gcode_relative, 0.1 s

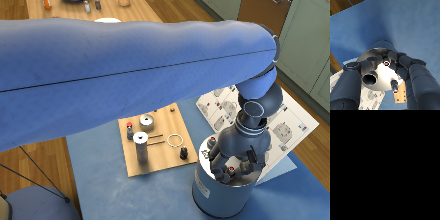R 889 -348 240, 0 0 -100, -98 18 0, 12, tips 0 -18 176, 15 17 177, -15 18 178. Base. Camera 651 -658 845, 13 67 -73, 98 -19 0

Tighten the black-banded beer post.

G91 G1 X-0.3 Y-0.4 Z-0.5 A0.0 B0.0 C-7.0 S0.0
M100 (thumb) 0.0 3.3 -2.2
M100 (index) 0.0 -2.1 -0.9
M100 (middle) 0.0 -2.4 -1.7
